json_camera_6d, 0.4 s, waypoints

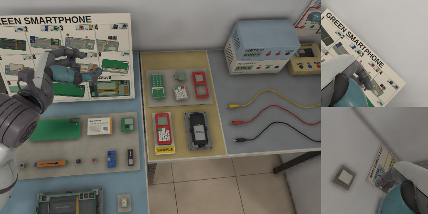R 402 -209 613, -47 -61 64, 87 -20 45, 119, tips 21 -14 152, 30 130 154, 6 130 155. L -183 -114 689, 77 -24 59, 59 62 -52, 36, tips 22 -17 147, 24 -94 140, 8 -54 93. Camera 861, 6 -43 -90
{"right": {"position": [0.402, -0.209, 0.613], "rotation": [0.150, -0.766, -0.626, 0.870, -0.198, 0.451], "gripper": 0.119, "thumb": [0.021, -0.014, 0.152], "index": [0.030, 0.130, 0.154], "middle": [0.006, 0.130, 0.155]}, "left": {"position": [-0.183, -0.114, 0.689], "rotation": [0.238, -0.750, -0.617, 0.591, 0.616, -0.521], "gripper": 0.036, "thumb": [0.022, -0.017, 0.147], "index": [0.024, -0.094, 0.140], "middle": [0.008, -0.054, 0.093]}}

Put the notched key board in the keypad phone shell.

{"right": {"position": [0.403, -0.209, 0.613], "rotation": [0.150, -0.766, -0.625, 0.869, -0.200, 0.453], "gripper": 0.119, "thumb": [0.021, -0.014, 0.152], "index": [0.030, 0.130, 0.154], "middle": [0.006, 0.130, 0.155]}, "left": {"position": [-0.127, -0.092, 0.739], "rotation": [0.285, -0.929, -0.236, 0.728, 0.370, -0.577], "gripper": 0.026, "thumb": [0.024, -0.025, 0.137], "index": [0.025, -0.090, 0.136], "middle": [0.008, -0.054, 0.093]}}
